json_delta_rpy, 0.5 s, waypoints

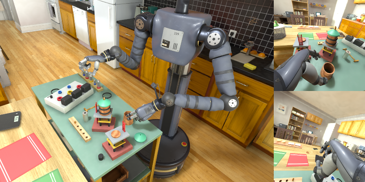R 509 -301 1033, 66 -3 -75, 64 -51 58, 16, tips 17 25 106, 17 68 108, 6 43 74, -10 40 66, -21 39 60. L 419 -13 843, -10 -66 -74, -99 15 0, 74, tips 15 -2 124, 24 -91 125, 6 -91 125, -10 -40 66, -21 -39 60. Base. Camera 1061 444 1547, -67 -47 -57, -60 80 6

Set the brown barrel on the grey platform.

{"right": {"position": {"x": -7.5, "y": -96.5, "z": 14.7}, "rotation": {"roll": 25.9, "pitch": 3.3, "yaw": -18.3}, "thumb": {"thumb_x": 0.0, "thumb_y": -0.2, "thumb_z": 0.6}, "index": {"index_x": -0.2, "index_y": -0.1, "index_z": -0.1}, "middle": {"middle_x": 0.0, "middle_y": 0.5, "middle_z": -0.2}, "ring": {"ring_x": 0.0, "ring_y": 0.1, "ring_z": -0.3}, "little": {"little_x": 0.1, "little_y": 0.4, "little_z": -0.2}}, "left": {"position": {"x": -3.1, "y": -18.9, "z": -17.6}, "rotation": {"roll": 0.0, "pitch": -0.1, "yaw": -1.3}, "grip": 0.78, "thumb": {"thumb_x": 0.2, "thumb_y": -0.7, "thumb_z": -0.3}, "middle": {"middle_x": 0.0, "middle_y": -0.2, "middle_z": 0.0}, "ring": {"ring_x": 0.3, "ring_y": -0.1, "ring_z": -0.2}, "little": {"little_x": -0.1, "little_y": -0.2, "little_z": 0.1}}}
